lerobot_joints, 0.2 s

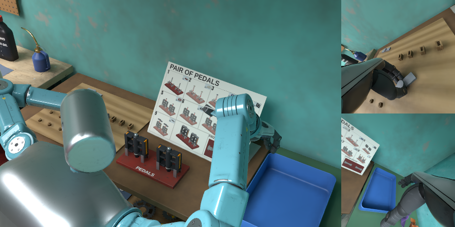R joints 26 134 26 106 120 -80 44, 422 -340 361, 0 0 -100, 97 -26 0, 96, tips 15 -12 123, 21 106 124, 4 106 125. L joints 132 77 -124 134 54 -90 106, 458 386 24, 0 0 -100, -67 -74 0, 21, tips 15 -27 125, 24 -63 126, 6 -63 126. Torso joints 188. Base. Camera -293 -671 1067, 61 52 -60, 66 -75 1
{"right_j1.pos": 26.0, "right_j2.pos": 134.3, "right_j3.pos": 25.8, "right_j4.pos": 106.2, "right_j5.pos": 119.9, "right_j6.pos": -79.8, "right_j7.pos": 44.3, "right_grip.pos": 100, "right_thumb_x.pos": 15.0, "right_thumb_y.pos": -12.1, "right_thumb_z.pos": 123.1, "right_index_x.pos": 21.2, "right_index_y.pos": 105.6, "right_index_z.pos": 124.2, "right_middle_x.pos": 4.0, "right_middle_y.pos": 106.3, "right_middle_z.pos": 125.3, "left_j1.pos": 131.8, "left_j2.pos": 76.6, "left_j3.pos": -124.0, "left_j4.pos": 133.6, "left_j5.pos": 54.0, "left_j6.pos": -90.3, "left_j7.pos": 105.9, "left_grip.pos": 22, "left_thumb_x.pos": 15.4, "left_thumb_y.pos": -27.2, "left_thumb_z.pos": 124.8, "left_index_x.pos": 24.0, "left_index_y.pos": -63.3, "left_index_z.pos": 125.9, "left_middle_x.pos": 6.4, "left_middle_y.pos": -63.0, "left_middle_z.pos": 125.6, "t1.pos": 187.5, "forward.pos": 0.0, "left.pos": 0.0, "turn_left.pos": 0.0}

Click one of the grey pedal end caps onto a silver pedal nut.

{"right_j1.pos": 26.1, "right_j2.pos": 134.3, "right_j3.pos": 25.8, "right_j4.pos": 106.2, "right_j5.pos": 119.9, "right_j6.pos": -79.8, "right_j7.pos": 44.3, "right_grip.pos": 100, "right_thumb_x.pos": 15.0, "right_thumb_y.pos": -12.0, "right_thumb_z.pos": 123.1, "right_index_x.pos": 21.2, "right_index_y.pos": 105.6, "right_index_z.pos": 124.3, "right_middle_x.pos": 4.0, "right_middle_y.pos": 106.3, "right_middle_z.pos": 125.3, "left_j1.pos": 133.6, "left_j2.pos": 76.7, "left_j3.pos": -122.1, "left_j4.pos": 133.6, "left_j5.pos": 56.7, "left_j6.pos": -92.1, "left_j7.pos": 104.2, "left_grip.pos": 5, "left_thumb_x.pos": 16.4, "left_thumb_y.pos": -39.0, "left_thumb_z.pos": 121.9, "left_index_x.pos": 22.9, "left_index_y.pos": -58.9, "left_index_z.pos": 124.2, "left_middle_x.pos": 6.4, "left_middle_y.pos": -58.9, "left_middle_z.pos": 123.9, "t1.pos": 187.5, "forward.pos": 0.0, "left.pos": 0.0, "turn_left.pos": 0.0}
